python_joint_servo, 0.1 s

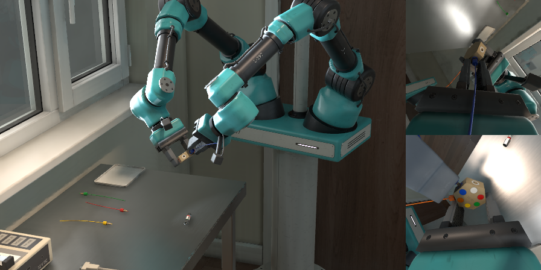R joints -13 53 81 27 47 -66, 686 -8 897, -2 64 -77, 86 -38 -33, 45. L joints -9 49 81 38 52 -160, 687 38 942, 1 -76 -65, 58 -52 63, 15. Camera 2128 1088 1611, -77 -55 -34, -57 82 -2
right.servo_j([-0.225, 0.921, 1.407, 0.470, 0.812, -1.148])
right.gripper.move(0.045)
left.servo_j([-0.151, 0.849, 1.408, 0.670, 0.903, -2.795])
left.gripper.move(0.015)

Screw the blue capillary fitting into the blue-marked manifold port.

right.servo_j([-0.224, 0.920, 1.407, 0.471, 0.813, -1.149])
right.gripper.move(0.035)
left.servo_j([-0.156, 0.853, 1.392, 0.663, 0.908, -2.338])
